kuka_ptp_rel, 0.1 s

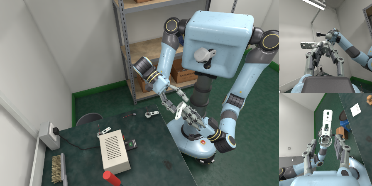R joints 40 -3 111 60 -105 -153, 513 -32 419, 26 86 -44, 41 -51 -76, 56. L joints 28 -9 79 116 -80 -95, 517 -11 409, -1 -82 58, -96 -16 -23, 19. Torso joints 460. Camera 967 66 942, -60 -38 -70, -47 88 -8

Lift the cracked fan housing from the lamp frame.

R: PTP_REL {A1 0.17, A2 1.25, A3 0.42, A4 1.36, A5 0.13, A6 0.76}
L: GRIP(10.4)
